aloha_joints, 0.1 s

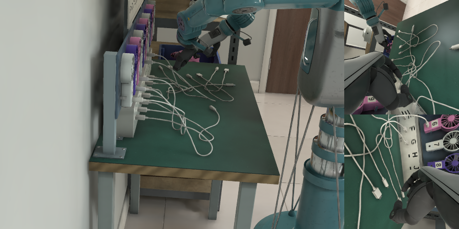R joints 91 59 -123 119 9 -53 55, 491 -289 76, 30 -42 -86, 81 59 0, 15, tips 17 26 106, 18 68 107, 7 43 74. L joints 99 29 -116 93 106 -22 -60, 530 40 126, 41 -8 -91, 19 98 0, 11, tips 18 -29 106, 18 -66 108, 6 -43 74. Torso joints 292. Base. Camera 309 1539 605, 14 -91 -39, -98 -18 6
[1.723, 0.513, -2.030, 1.615, 1.859, -0.378, -1.041, 0.11, 0.018, -0.029, 0.106, 0.018, -0.066, 0.108, 0.006, -0.043, 0.074, 1.594, 1.024, -2.141, 2.075, 0.161, -0.927, 0.960, 0.16, 0.017, 0.026, 0.106, 0.018, 0.068, 0.107, 0.007, 0.043, 0.074, 0.292, 0.000, 0.000, 0.000]

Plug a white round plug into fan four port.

[1.619, 0.566, -1.928, 1.645, 1.921, -0.471, -1.301, 0.12, 0.018, -0.029, 0.106, 0.018, -0.065, 0.107, 0.006, -0.043, 0.075, 1.594, 1.023, -2.141, 2.075, 0.161, -0.928, 0.960, 0.16, 0.017, 0.026, 0.106, 0.018, 0.067, 0.107, 0.007, 0.043, 0.073, 0.292, 0.000, 0.000, 0.000]
